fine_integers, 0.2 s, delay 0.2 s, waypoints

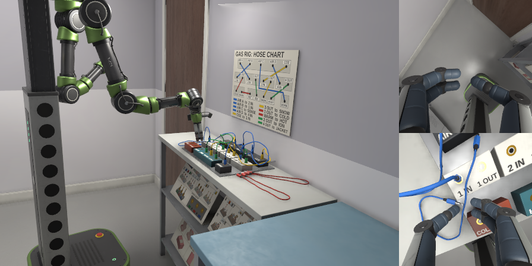R 599 -248 910, 15 -8 -99, -51 -86 0, 20, tips 0 -19 145, 12 18 146, -12 17 147. L 359 341 1058, 11 33 -94, 48 -84 -24, 16, tips 0 17 130, 12 -16 131, -12 -16 130. Base. Camera -299 -1572 1334, 54 80 -24, 83 -55 3
59887,-24751,90971,29788,-8214,2583,1961,0,-1917,14543,1152,1758,14650,-1151,1750,14664,35858,34111,105759,-27447,-6867,-2660,1607,0,1712,12977,1152,-1601,13067,-1151,-1608,13049,0,0,0

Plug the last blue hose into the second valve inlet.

59903,-24517,88763,29787,-8213,2603,1964,0,-1905,14510,1152,1896,14627,-1151,1846,14639,35865,34153,105743,-27516,-6873,-2661,1614,0,1760,12995,1151,-1551,13108,-1152,-1534,13088,6,2,5
